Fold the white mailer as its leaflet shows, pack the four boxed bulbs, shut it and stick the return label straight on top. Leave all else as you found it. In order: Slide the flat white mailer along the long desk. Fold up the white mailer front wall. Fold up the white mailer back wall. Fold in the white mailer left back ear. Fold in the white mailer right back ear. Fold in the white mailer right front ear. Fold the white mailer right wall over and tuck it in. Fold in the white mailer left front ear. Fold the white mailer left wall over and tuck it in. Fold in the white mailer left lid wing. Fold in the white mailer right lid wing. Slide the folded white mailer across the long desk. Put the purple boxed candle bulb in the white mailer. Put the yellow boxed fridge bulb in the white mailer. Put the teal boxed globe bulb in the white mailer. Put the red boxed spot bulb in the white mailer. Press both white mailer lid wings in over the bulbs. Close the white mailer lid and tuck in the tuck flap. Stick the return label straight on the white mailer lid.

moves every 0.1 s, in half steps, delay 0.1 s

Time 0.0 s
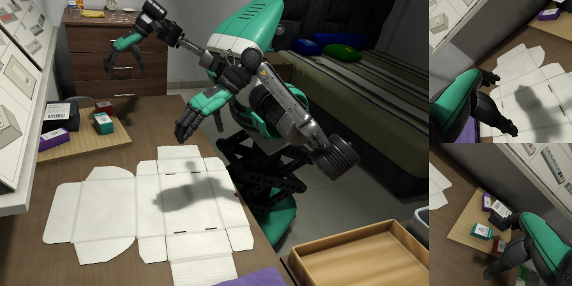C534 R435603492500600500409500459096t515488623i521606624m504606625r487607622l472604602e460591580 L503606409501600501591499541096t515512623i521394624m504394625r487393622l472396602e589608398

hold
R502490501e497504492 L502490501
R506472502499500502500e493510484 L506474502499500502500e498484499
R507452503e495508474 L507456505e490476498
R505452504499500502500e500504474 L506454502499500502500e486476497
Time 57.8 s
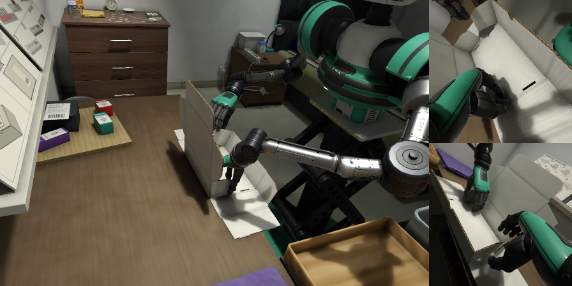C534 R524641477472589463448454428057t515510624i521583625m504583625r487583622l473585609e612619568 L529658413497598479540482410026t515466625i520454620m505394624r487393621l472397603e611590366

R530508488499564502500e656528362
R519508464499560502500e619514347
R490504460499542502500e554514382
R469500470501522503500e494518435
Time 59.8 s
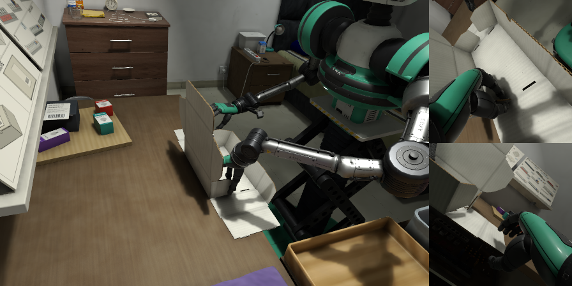C534 R508660503442574466438433461057t515511624i521583625m504583625r487583622l473585609e620615570 L529658413497598479540482410027t515466625i520454620m505394624r487393621l472397603e611590366

R472446489493504495500
R490420492487506490500
R503412482483508489500
R511414468482510491500
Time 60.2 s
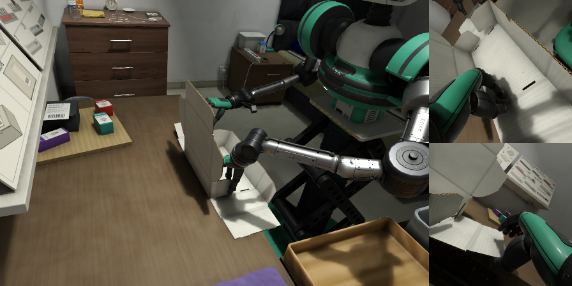C534 R505647501444574463433433467058t515510624i521583625m504583625r487583622l473585609e619615571 L529658413497598479540482410027t515466625i520454620m505394624r487393621l472397603e611590366

R519420454484508491500
R520428444488508491500
R522444429494508489500t500502500
R523464421501506486500t500502501
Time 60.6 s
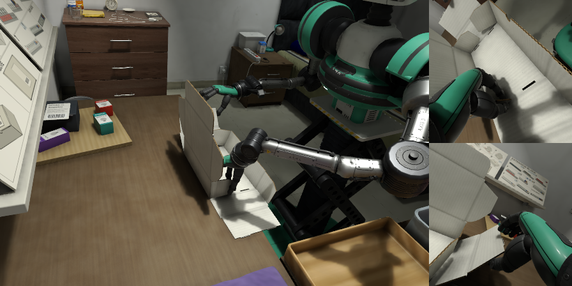C534 R509631491447574458427435479058t515510624i521583625m504583625r487583622l473585609e624622558 L529658413497598479540482410027t515466625i520454620m505394624r487393621l472397603e611590366

R513504423517498479500t501502501
R503540434531490476500
R494556450537474478500
R491554462533460483500
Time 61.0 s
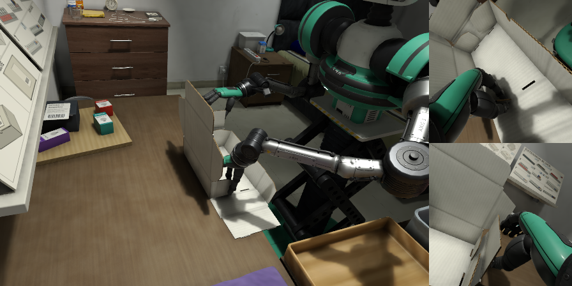C534 R512634475460586469419451467056t514512625i521583625m504583625r487583622l473585609e613627550 L529658413497598479540482410027t515466625i520454620m505394624r487393621l472397603e611590366

R491536475525448491500
R494518478517442496500t500499499
R497512480509438499500
R498508478506436500500i502500501
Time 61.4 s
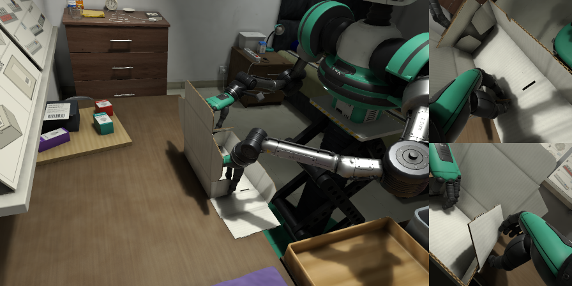C534 R511640470475593473437464431057t515511624i519583625m504583625r487583622l473585609e589619564 L529658413497598479540482410026t515466625i520454620m505395625r487393621l472397603e611590366

R497508481505438498500e407442534
R493506486503438497500i503499501e422456507
R492508488501438498500e435474485
R493508486501438498500e443490464
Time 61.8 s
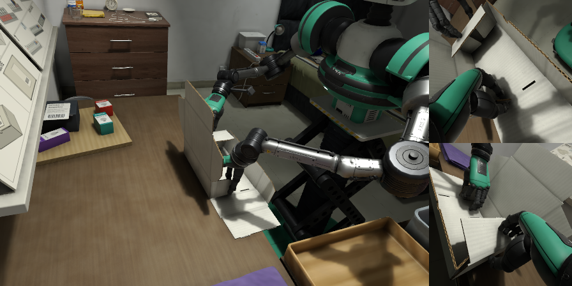C534 R510641467489594468475467409058t515511624i521584626m504583625r487583622l473585609e572610568 L529658413497598479540482410027t515466625i520454620m505394624r487393621l472397603e611590366

R493510486501436498500i502497500
R494512487501436498500
R496512490501436498500i501497500
R497512490503442499500i501497500
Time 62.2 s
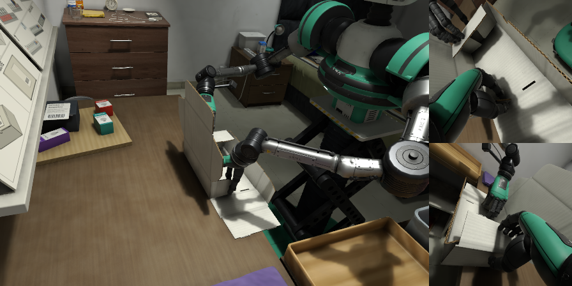C534 R509641464505594466518466408058t515511624i522584626m504583625r487583622l473585609e560609555 L529658413497598479540482410027t515466625i520454620m505394624r487393621l472397603e611590366

R499512493503462499500
Ri500496499m501500501
R503510499i500497500
Rm501501502
